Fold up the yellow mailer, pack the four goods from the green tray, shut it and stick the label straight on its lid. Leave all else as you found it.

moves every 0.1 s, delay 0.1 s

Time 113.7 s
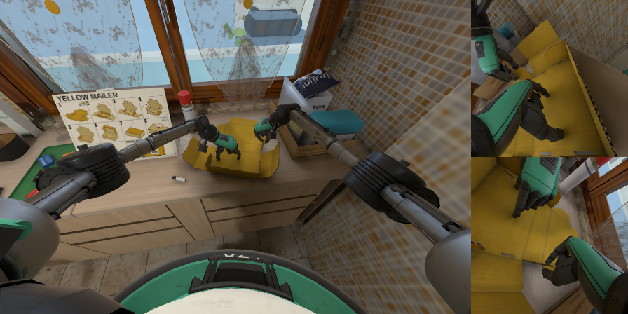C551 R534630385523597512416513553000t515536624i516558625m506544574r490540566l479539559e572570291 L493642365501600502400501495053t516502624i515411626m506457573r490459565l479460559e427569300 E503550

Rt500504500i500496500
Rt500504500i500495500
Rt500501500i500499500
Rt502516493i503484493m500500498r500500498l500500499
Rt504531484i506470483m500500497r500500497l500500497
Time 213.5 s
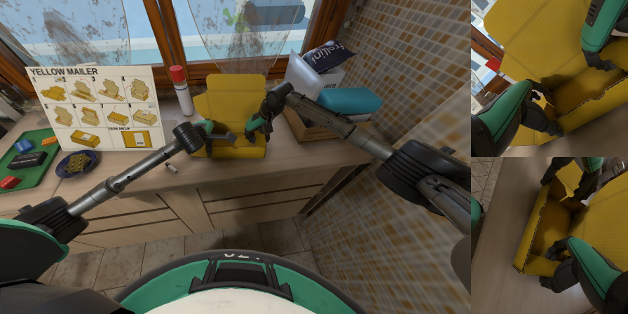C553 R525614360538592506413534536035t515523624i524571625m506575625r490541564l479540558e583562289 L476612353500598522497522402085t515499626i521410627m504387622r488404622l472404606e405584271 E503550

R501504501t502523494i499490498m500485496r500500497l500500498
R502503501i499491498m499484495l500501498
R502503501t503521494i499490498m499483494r500501498
Rt503521493i499489497m499482493r500501498l500501498
R502502502t504521493m499481493
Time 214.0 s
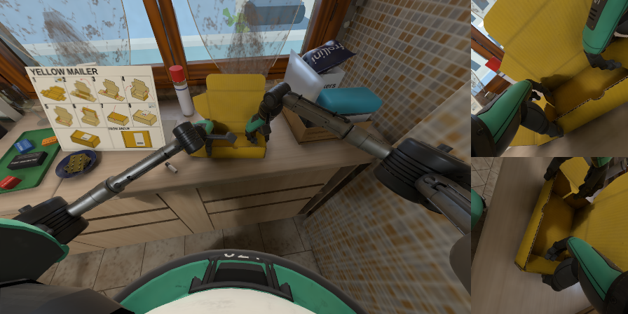C553 R526615360541591507414536535026t515529622i523568624m506574625r490541560l478540554e583562289 L477612353500598522497522402085t515499626i521410627m504387622r488404622l472404606e405584271 E503550

R502502502t504522493i499488497r500501498
R502502502
R502502501t504523492i498487496m499480492l500500499
hold
Rt504524491i498486495m499479491
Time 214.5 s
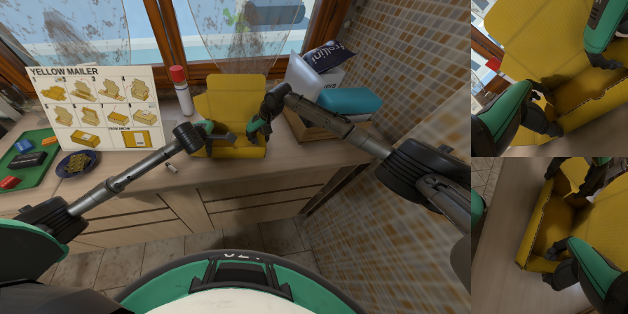C553 R526615360541591507413536535024t515531622i523567624m506574625r490542558l478541553e584563289 L477612353500598522497522402085t515499626i521410627m504387622r488404622l472404606e406584271 E503550

hold
Rt505525491i498485496m499478491r499501499l501501499
Rt505526490i498485496m499477491
hold
R501501502t505527489i498484495m499476490r500500499
